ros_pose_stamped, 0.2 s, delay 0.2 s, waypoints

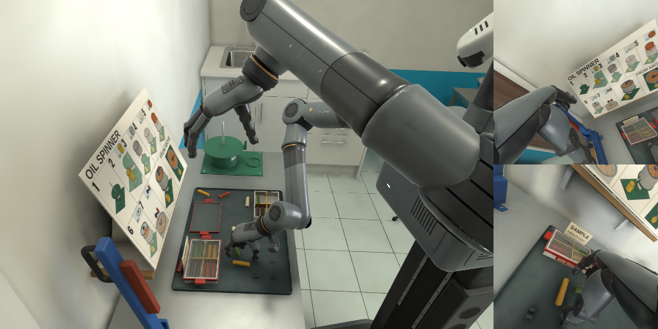R 468 -186 41, 3 -1 -100, 90 -44 3, 41, tips 16 7 124, 27 85 125, 6 44 75, -13 40 67. L 535 -75 538, 0 0 -100, -100 0 0, 96, tips 17 13 122, 29 -106 123, 6 -107 125, -18 -107 121. Camera 592 439 859, -16 -79 -59, -98 18 3
right_pose: {position: {x: 0.4680, y: -0.1858, z: 0.0406}, orientation: {x: 0.849, y: 0.528, z: 0.011, w: 0.011}}
right_gripper: {position: 0.0408}
right_thumb: {thumb_x: 0.0163, thumb_y: 0.0069, thumb_z: 0.1235}
right_index: {index_x: 0.0270, index_y: 0.0850, index_z: 0.1250}
right_middle: {middle_x: 0.0056, middle_y: 0.0435, middle_z: 0.0746}
right_ring: {ring_x: -0.0131, ring_y: 0.0402, ring_z: 0.0667}
left_pose: {position: {x: 0.5345, y: -0.0751, z: 0.5375}, orientation: {x: -0.707, y: 0.707, z: 0.000, w: 0.000}}
left_gripper: {position: 0.0960}
left_thumb: {thumb_x: 0.0169, thumb_y: 0.0126, thumb_z: 0.1220}
left_index: {index_x: 0.0291, index_y: -0.1060, index_z: 0.1235}
left_middle: {middle_x: 0.0056, middle_y: -0.1069, middle_z: 0.1246}
left_ring: {ring_x: -0.0180, ring_y: -0.1070, ring_z: 0.1210}

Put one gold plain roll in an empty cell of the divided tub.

right_pose: {position: {x: 0.4712, y: -0.1790, z: 0.0400}, orientation: {x: 0.861, y: 0.509, z: 0.011, w: 0.012}}
right_gripper: {position: 0.0407}
right_thumb: {thumb_x: 0.0165, thumb_y: 0.0074, thumb_z: 0.1235}
right_index: {index_x: 0.0266, index_y: 0.0852, index_z: 0.1250}
right_middle: {middle_x: 0.0056, middle_y: 0.0435, middle_z: 0.0747}
right_ring: {ring_x: -0.0131, ring_y: 0.0402, ring_z: 0.0668}
left_pose: {position: {x: 0.5341, y: -0.0757, z: 0.5376}, orientation: {x: -0.707, y: 0.707, z: 0.000, w: 0.000}}
